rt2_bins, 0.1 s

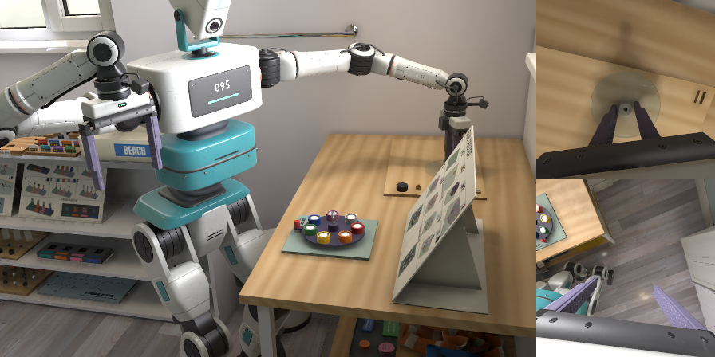R 262 -359 304, 0 0 -100, 0 -100 0, 128. L 433 661 29, 0 0 -100, 80 -60 0, 38. Base. Camera 1287 -889 748, -68 61 -40, 69 72 -7

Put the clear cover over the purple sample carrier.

0 128 128 128 128 128 128 0 128 128 128 128 128 128 219 128 128 128
